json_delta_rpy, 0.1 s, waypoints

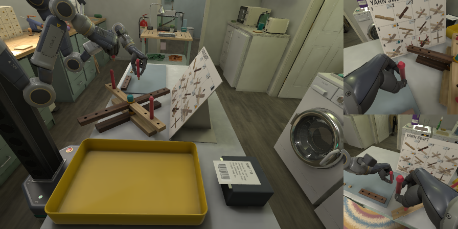R 382 68 1038, -1 51 -86, 100 3 0, 4, tips 16 33 124, 16 58 125, 7 45 63, -10 43 56, -22 42 51. L 482 147 918, -4 -50 -87, -100 5 1, 4, tips 16 -32 124, 16 -58 125, 7 -45 63, -10 -42 56, -22 -42 51. Base. Camera 615 -716 1276, 6 81 -58, 100 -2 6

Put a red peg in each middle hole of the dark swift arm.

{"right": {"position": {"x": -1.6, "y": -29.9, "z": -0.5}, "rotation": {"roll": -0.2, "pitch": 0.1, "yaw": 2.8}, "grip": 0.00, "thumb": {"thumb_x": 1.3, "thumb_y": 11.8, "thumb_z": -3.5}, "index": {"index_x": 1.7, "index_y": -10.9, "index_z": -3.6}, "middle": {"middle_x": 0.0, "middle_y": 0.0, "middle_z": -0.1}, "ring": {"ring_x": -0.1, "ring_y": 0.3, "ring_z": -0.2}, "little": {"little_x": 0.7, "little_y": -0.9, "little_z": 0.8}}, "left": {"position": {"x": 18.0, "y": -22.1, "z": 6.1}, "rotation": {"roll": -0.1, "pitch": -0.8, "yaw": -1.4}, "grip": 0.00, "thumb": {"thumb_x": 0.3, "thumb_y": -13.0, "thumb_z": -4.0}, "index": {"index_x": 2.0, "index_y": 12.0, "index_z": -3.9}, "middle": {"middle_x": -0.1, "middle_y": -0.1, "middle_z": 0.5}, "ring": {"ring_x": 0.4, "ring_y": 1.3, "ring_z": 1.3}, "little": {"little_x": 0.4, "little_y": 0.0, "little_z": -0.1}}, "base": {"forward": -0.2, "left": 0.2, "turn_left": 0.0}}
